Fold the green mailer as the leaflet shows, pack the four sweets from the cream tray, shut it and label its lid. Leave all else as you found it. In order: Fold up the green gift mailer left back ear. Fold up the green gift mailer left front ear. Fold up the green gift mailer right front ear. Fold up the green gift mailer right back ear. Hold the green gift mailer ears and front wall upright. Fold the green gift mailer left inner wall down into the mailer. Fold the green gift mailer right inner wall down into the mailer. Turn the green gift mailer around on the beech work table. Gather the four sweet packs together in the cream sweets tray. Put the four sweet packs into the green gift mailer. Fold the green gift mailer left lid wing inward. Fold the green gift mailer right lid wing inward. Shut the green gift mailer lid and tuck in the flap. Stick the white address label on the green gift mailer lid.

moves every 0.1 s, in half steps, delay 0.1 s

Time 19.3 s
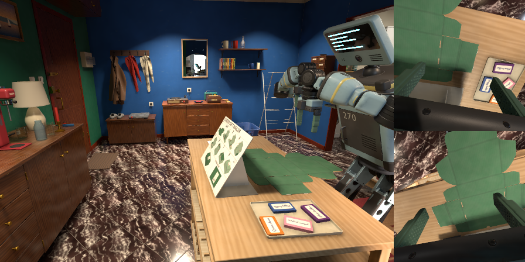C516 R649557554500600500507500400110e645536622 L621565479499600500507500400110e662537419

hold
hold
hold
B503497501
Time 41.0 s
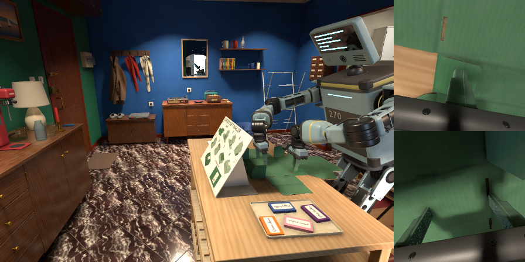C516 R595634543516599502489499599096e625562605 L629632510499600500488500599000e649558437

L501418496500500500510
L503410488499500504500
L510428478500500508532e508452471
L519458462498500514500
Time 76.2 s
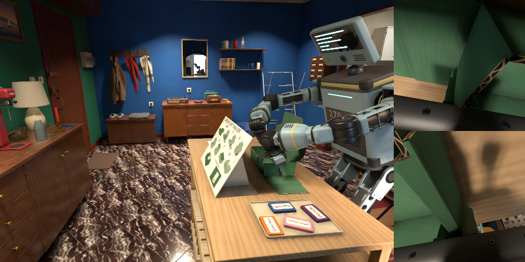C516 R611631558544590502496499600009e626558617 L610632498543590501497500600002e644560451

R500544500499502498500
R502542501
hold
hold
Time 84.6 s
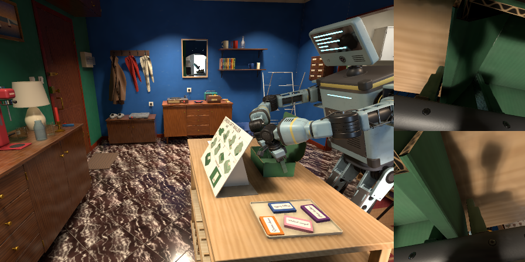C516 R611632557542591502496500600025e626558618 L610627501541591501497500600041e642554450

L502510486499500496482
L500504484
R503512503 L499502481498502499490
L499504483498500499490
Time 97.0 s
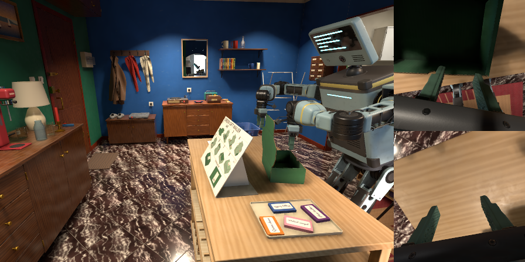C516 R611599613501600500504500400069e660538672 L626604520500600500533500594048e644554445

R524502394500492500500e434494446 L500496398500536500506
R525504395500492500500 L499496400498536499500
R525504403500492500500 L499498400498536499506
R515500440 L497496399500536500500
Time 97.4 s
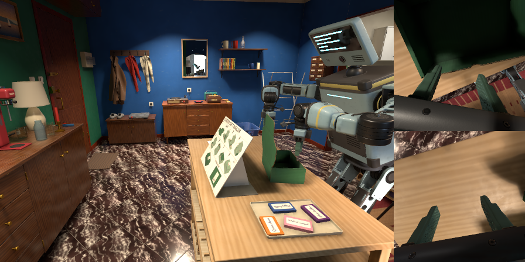C516 R617600590501600501510501400069e645536660 L626603498500600500558500581059e655552426

R506500479 L499500400500536500505
R500500500 L500504404500534500500
L499512406500530500504e564488450
L498522404500524500500
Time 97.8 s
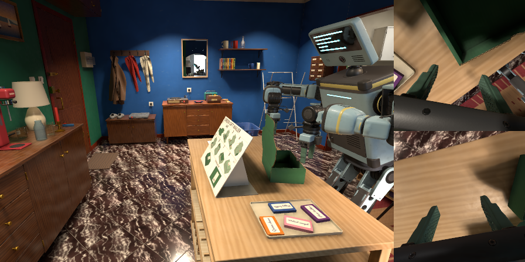C516 R619600582500600500512500401069e641537654 L626603473499600501580500561074e673549408

L498530404500520500503
L499538408498518499500
L498542410498514499503
L498544412500512500500
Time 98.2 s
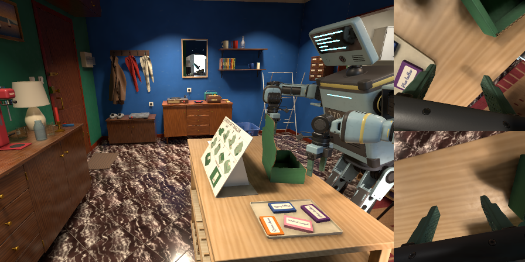C516 R619600582500600500512500401069e641536655 L625610452500600500588500548080e685549401

L499542416500512500500
L500526448500508500500
L499508483
hold
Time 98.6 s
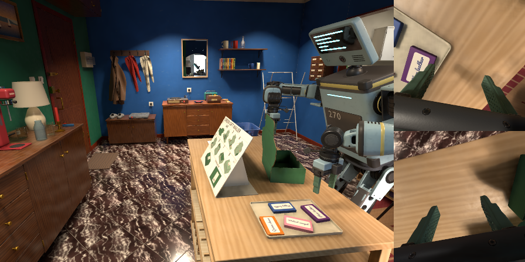C516 R619600582500600500512500401069e641536655 L625618438500600501591499542080e691550399

hold
hold
hold
B500502499
B499506495
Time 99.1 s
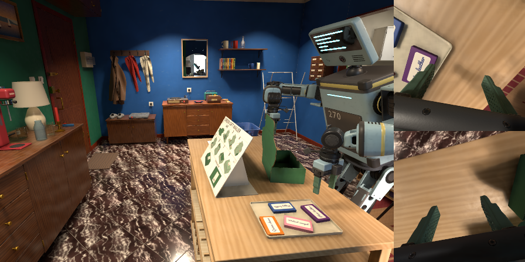C516 R619600582500600500512500401069e641536654 L625618438500600500591500542080e691550399

B498512490
B498518485
B498523481
B498528478
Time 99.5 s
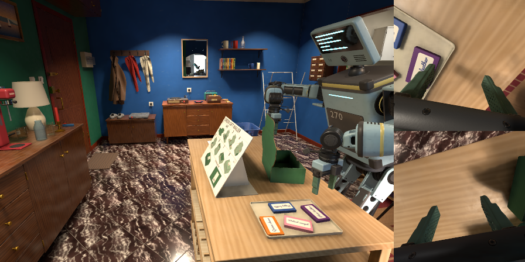C516 R622600580500600500508500400069e648536651 L623617436500600500592500539080e686550393

B497531475
B497533473
B497534472
B497534472
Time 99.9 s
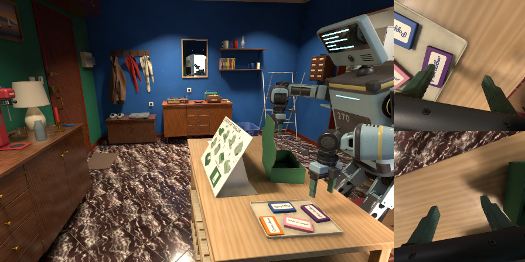C516 R628600574500600500501500400069e660536642 L617617430500600500595500531080e677550383

B497533472
B497530475
B498527478
B498522482
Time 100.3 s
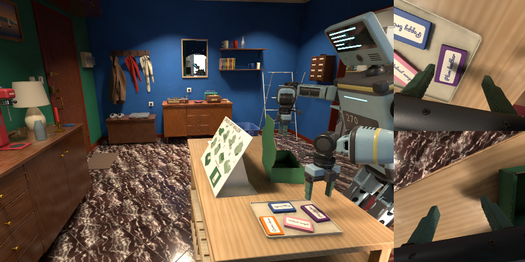C516 R633600567500600500492500400069e670536633 L612618425500600500597500523080e667550373

B498517486
B499511491
B500505496
hold
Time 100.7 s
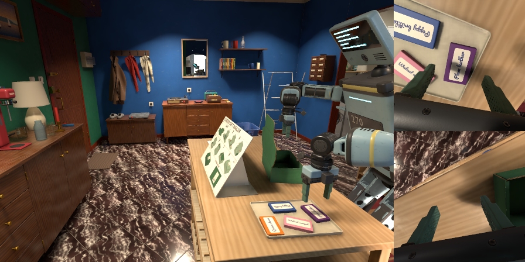C516 R636600564500600500489500401069e674536630 L609618423500600500598500520080e663550370

hold
hold
hold
hold
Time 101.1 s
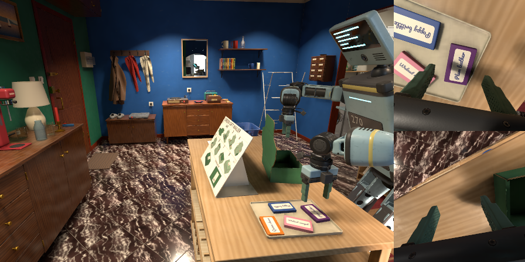C516 R636600565500600500489500401069e674536630 L608617423500600500598500520080e663550370

hold
hold
L501526496500500500488
L500552494500498500485
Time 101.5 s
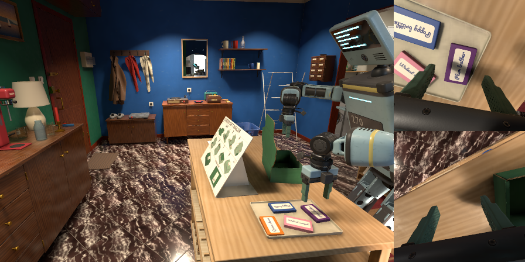C516 R636600564500600500489500401069e674536630 L608620423500600500598500520071e664551370

L500554494
L501538496
L500520500
L500506500
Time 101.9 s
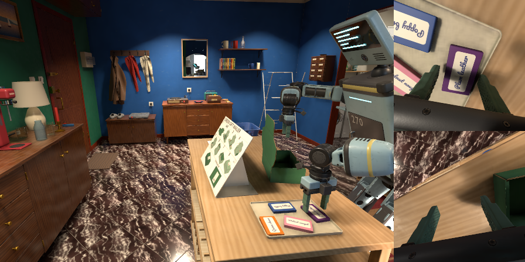C516 R636600564500600500489500401069e674536630 L609629422500600500598499521065e663554371

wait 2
L500502500
L500506500
L500510500
L500510500
